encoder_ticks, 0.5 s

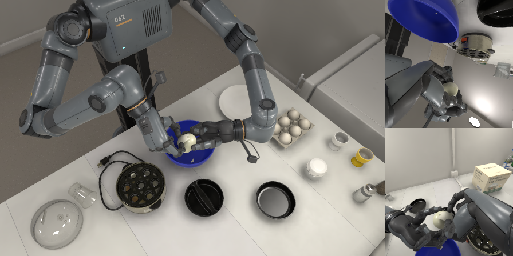R joints 32 51 -5 118 -130 90 -96, 561 -149 242, 23 58 -78, 83 -54 -16, 8, tips 17 28 107, 25 61 108, 6 44 67, -13 41 60. L joints 63 23 -44 59 145 -84 148, 572 -129 218, -2 -93 37, 83 19 52, 35, tips 16 -20 123, 26 -70 125, 6 -73 124, -14 -42 57. Torso joints 698. Camera 885 -366 898, -43 34 -83, 61 79 1
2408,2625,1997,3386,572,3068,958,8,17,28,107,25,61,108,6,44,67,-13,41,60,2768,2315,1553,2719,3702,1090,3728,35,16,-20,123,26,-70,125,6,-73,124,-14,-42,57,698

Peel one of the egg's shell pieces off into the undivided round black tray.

2410,2638,2017,3386,595,3079,950,4,18,30,106,25,58,107,6,44,67,-13,41,60,2768,2315,1553,2719,3702,1090,3728,20,17,-34,121,25,-65,123,6,-65,122,-13,-42,57,698
